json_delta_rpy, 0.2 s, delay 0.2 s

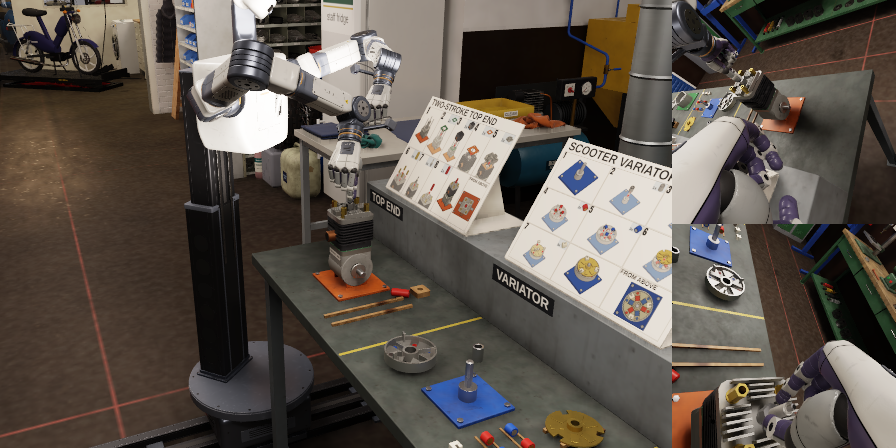R 510 -257 247, -1 0 -100, 24 -97 0, 5, tips 18 34 124, 15 63 126, 7 45 63, -10 43 56, -22 42 51. L 397 153 321, -1 0 -100, -7 100 0, 15, tips 17 -26 106, 17 -68 107, 7 -43 74, -10 -40 66, -22 -40 59. Base. Camera 1150 -1701 787, -40 84 -36, 91 43 -1

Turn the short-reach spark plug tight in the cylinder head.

{"right": {"position": {"x": 0.0, "y": -0.2, "z": 0.3}, "rotation": {"roll": 0.0, "pitch": 0.1, "yaw": 24.9}, "grip": 0.11, "index": {"index_x": 0.1, "index_y": -1.3, "index_z": 0.0}, "middle": {"middle_x": 0.0, "middle_y": -1.4, "middle_z": 0.5}, "ring": {"ring_x": 0.1, "ring_y": 0.3, "ring_z": -1.2}, "little": {"little_x": 0.0, "little_y": -1.2, "little_z": 2.6}}}
